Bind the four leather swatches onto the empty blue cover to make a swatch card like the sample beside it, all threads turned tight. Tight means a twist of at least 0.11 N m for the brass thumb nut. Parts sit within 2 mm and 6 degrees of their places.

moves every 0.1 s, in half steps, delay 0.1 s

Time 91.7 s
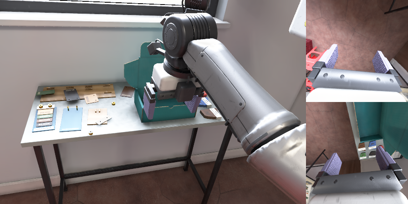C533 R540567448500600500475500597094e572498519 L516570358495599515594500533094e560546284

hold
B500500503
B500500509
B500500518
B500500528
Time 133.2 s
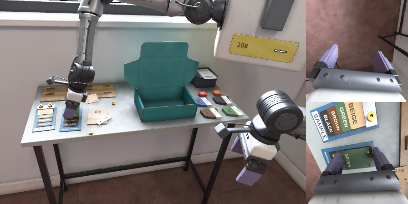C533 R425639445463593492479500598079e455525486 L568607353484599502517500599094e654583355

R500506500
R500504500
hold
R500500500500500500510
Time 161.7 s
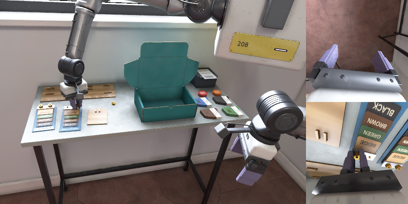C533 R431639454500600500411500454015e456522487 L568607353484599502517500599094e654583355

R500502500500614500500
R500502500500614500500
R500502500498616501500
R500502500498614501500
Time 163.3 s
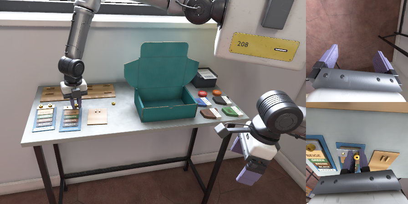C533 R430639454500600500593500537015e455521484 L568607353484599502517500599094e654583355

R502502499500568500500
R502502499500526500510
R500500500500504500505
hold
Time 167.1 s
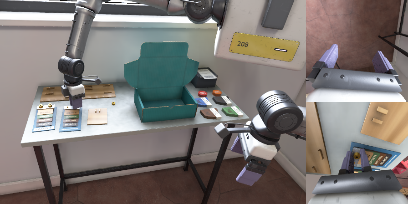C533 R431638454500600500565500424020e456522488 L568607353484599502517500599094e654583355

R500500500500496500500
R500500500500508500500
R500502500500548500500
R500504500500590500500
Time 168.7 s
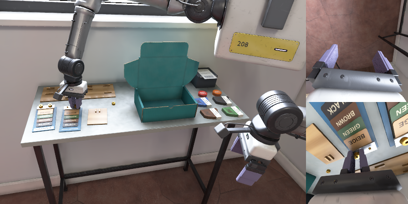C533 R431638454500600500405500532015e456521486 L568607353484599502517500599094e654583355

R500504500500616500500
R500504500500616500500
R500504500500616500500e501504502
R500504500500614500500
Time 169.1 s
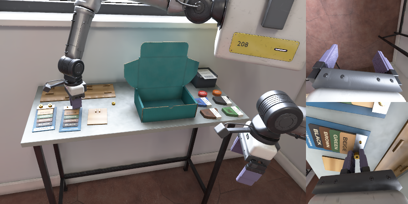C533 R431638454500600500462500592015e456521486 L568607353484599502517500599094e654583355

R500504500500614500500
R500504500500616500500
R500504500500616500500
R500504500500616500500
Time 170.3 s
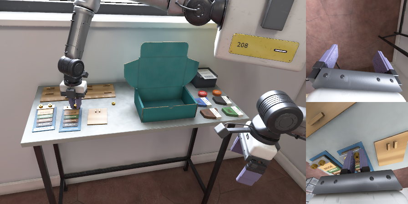C533 R430638454500600500600500497015e455520484 L568607353484599502517500599094e654583355

hold
R500500500
hold
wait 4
R499500498500492500500
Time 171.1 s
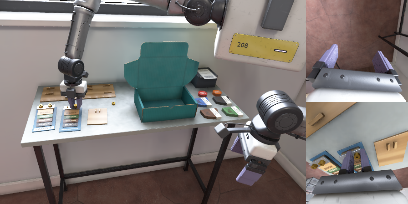C533 R430638454500600500600500497020e455520484 L568607353484599502517500599094e654583355

R499500498500454500500
R500500500500412500500
R500500500500390500500
R502500499500386500500
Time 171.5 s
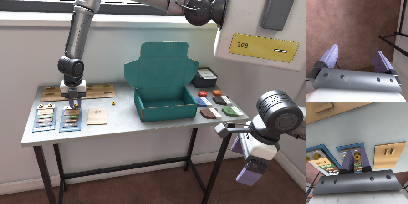C533 R430638454500600500592500540020e455521485 L568607353484599502517500599094e654583355

R500500500500386500500
R500500500500386500500
R500500500500386500500
R500500500500386500500
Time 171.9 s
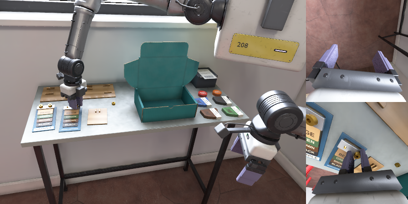C533 R430638453500600500531500595020e456521486 L568607353484599502517500599094e654583355

R500500500500386500500
R500500500500386500500
R500500500500384500500
R500500500500386500500
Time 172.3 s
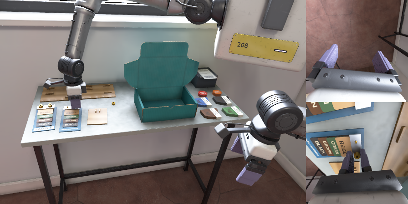C533 R430638453500600500450500586020e456522486 L568607353484599502517500599094e654583355

R500500500500386500500
R500500500500386500500
R500500500500386500500
R500500500500386500500
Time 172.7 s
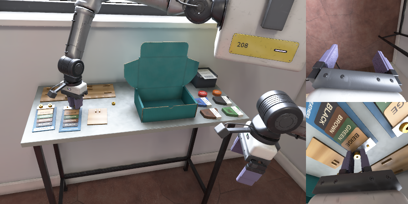C533 R431638453500600500405500530020e456522487 L568607353484599502517500599094e654583355

R500500500500384500500
R500500500500386500500
R500500500500386500500
R500500500500386500500
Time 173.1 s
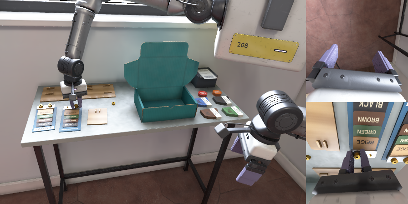C533 R431638453500600500420500440020e456522488 L568607353484599502517500599094e654583355

R500500500500386500500
R500500500500386500500
R500500500500386500500
R500500500500386500500
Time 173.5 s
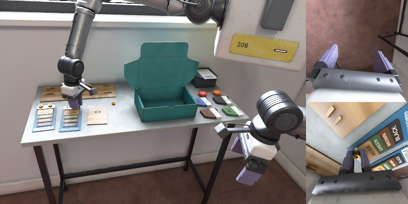C533 R431638453500600500482500402020e456523488 L568607353484599502517500599094e654583355

R500500500498386501500
R500500500498392501480
R498500501500432500500
hold
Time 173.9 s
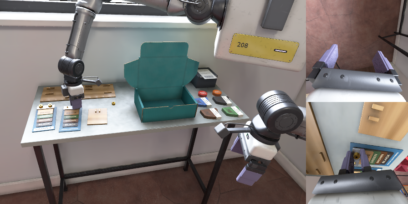C533 R431638453500600500560500420020e456523488 L568607353484599502517500599094e654583355

R500500500
R500500500500508500500
R500502500500546500500
R500504500500590500500
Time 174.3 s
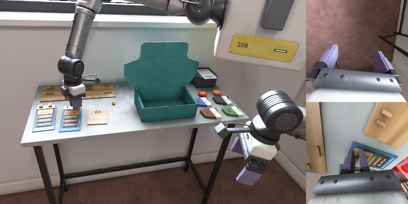C533 R430638453500600500567500426015e456523488 L568607353484599502517500599094e654583355

R500506500500610500500
R500506500500614500500
R500506500500616500500
R500504500500616500500
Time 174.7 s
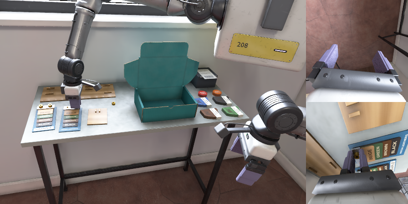C533 R430638453500600500490500400015e456523488 L568607353484599502517500599094e654583355

R500504500500616500500
R500504500500616500500
R502504499500616500500
R502504499500616500500
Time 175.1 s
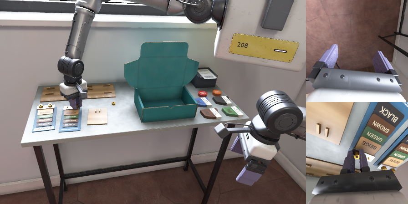C533 R430639453500600500419500442015e456522487 L568607353484599502517500599094e654583355

R502504499500616500500
R500504500500616500500
R500504500500616500500
R500504500500614500500
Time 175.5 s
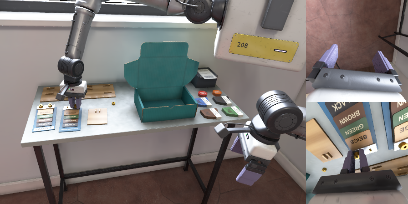C533 R430639453500600500401500512015e456522487 L568607353484599502517500599094e654583355

R502504499500616500500
R502504499500616500500
R502504499500614500500
R500504500500616500500e500508504
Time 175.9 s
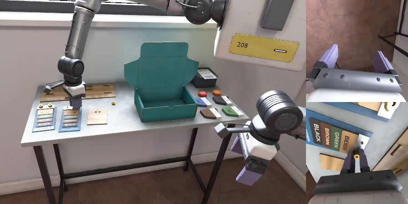C533 R430639453500600500452500588015e455521486 L568607353484599502517500599094e654583355

R500504500500616500500
R502504499500616500500
R502504499500616500500
R502504499500616500500
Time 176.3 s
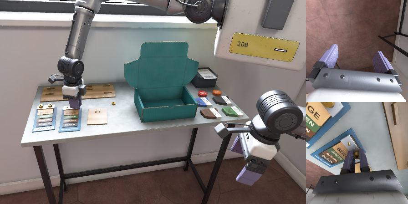C533 R430639453500600500523500597015e456522486 L568607353484599502517500599094e654583355

R501504502500616500500
R501504502500616500500
R503504501500616500500
R503504501500608500500
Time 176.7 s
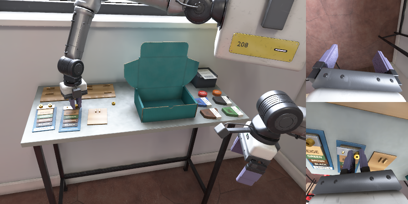C533 R430639453500600500588500547015e455521485 L568607353484599502517500599094e654583355

R503504501500568500500
R503504501500526500510
R503502501500506500505
R503500501
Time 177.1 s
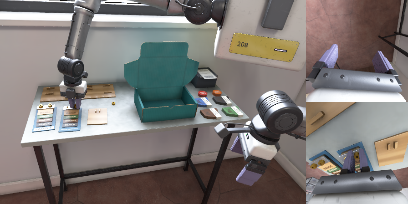C533 R430639453500600500600500497015e455521485 L568607353484599502517500599094e654583355

hold
R500500500
hold
hold
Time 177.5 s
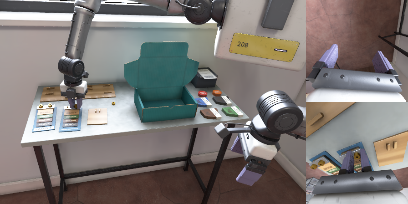C533 R431639454500600500600500497020e455521485 L568607353484599502517500599094e654583355

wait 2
R500500500500454500500
R500500500500406500500
R500500500500386500500
R500500500500386500500
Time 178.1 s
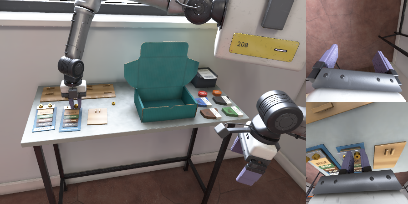C533 R431639453500600500592500540020e455521485 L568607353484599502517500599094e654583355

R500500500500386500500
R500500500500386500500
R500500500500386500500
R500500500500386500500
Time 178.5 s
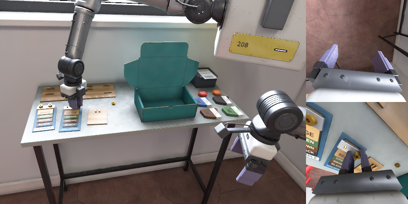C533 R431639453500600500541500591020e456522486 L568607353484599502517500599094e654583355

R500500500500386500500
R500500500500386500500
R500500500500386500500
R500500500500386500500
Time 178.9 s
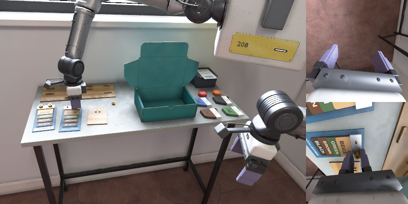C533 R431639453500600500459500591020e456522487 L568607353484599502517500599094e654583355

R500500500500386500500
R498500501500386500500
R498500501500386500500
R500500500500386500500
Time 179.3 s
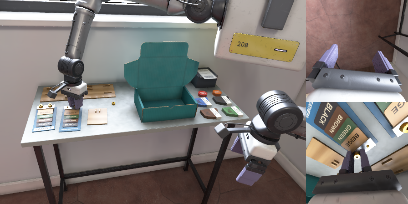C533 R430639453500600500405500530020e456522487 L568607353484599502517500599094e654583355

R500500500500384500500
R500500500500386500500
R500500500500386500500
R500500500500386500500
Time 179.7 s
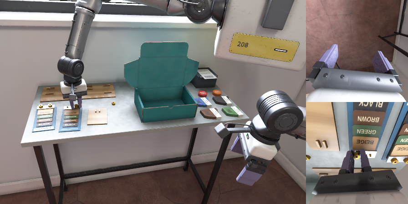C533 R430639453500600500420500440020e456523488 L568607353484599502517500599094e654583355

R500500500500386500500
R500500500500386500500
R500500500500386500500
R500500500500384500500
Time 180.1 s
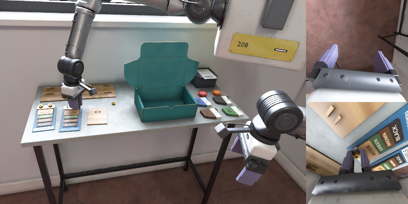C533 R430639453500600500492500400020e456523488 L568607353484599502517500599094e654583355

R500500500500386500500
R500500500500394500480
R500500500500432500500
hold
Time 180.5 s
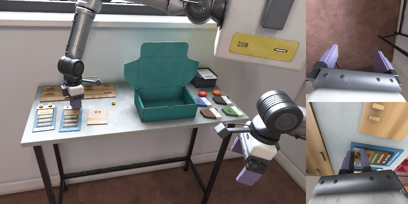C533 R430639453500600500560500420020e456523488 L568607353484599502517500599094e654583355

hold
hold
hold
R500500500499508498500
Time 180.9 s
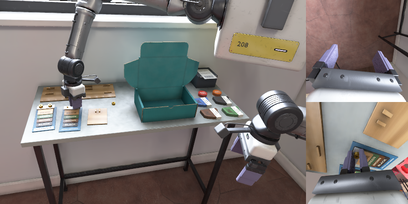C533 R430639453500600500568501427015e456523488 L568607353484599502517500599094e654583355

R500504500500546500500
R500506500500588500500
R502506499500610500500
R502506499500616500500
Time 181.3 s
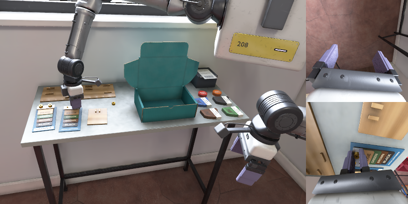C533 R430639453500600500531500405015e456523488 L568607353484599502517500599094e654583355

R502506499500616500500
R502506499500616500500
R502506499500614500500
R502506499500616500500
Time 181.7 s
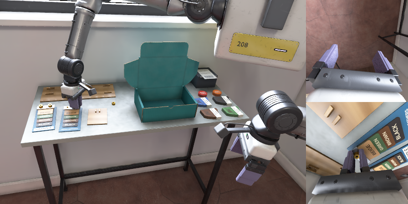C533 R430639454500600500450500414015e456523488 L568607353484599502517500599094e654583355

R501506497500616500500
R501506497500616500500
R501506497500616500500
R501506497500616500500
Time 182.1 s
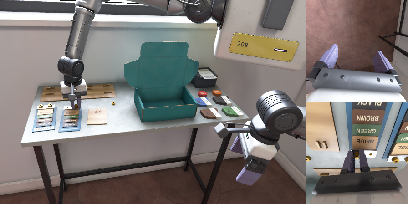C533 R430639454500600500405500470015e456522487 L568607353484599502517500599094e654583355

R501506497500614500500
R502504499500614500500
R500504500500616500500
R500504500500616500500
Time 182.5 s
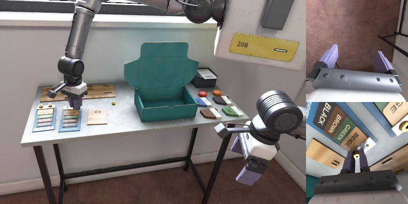C533 R430639454500600500414500551015e456522486 L568607353484599502517500599094e654583355

R500504500500616500500
R500504500500616500500e500504500
R500504500500616500500
R500504500500614500500
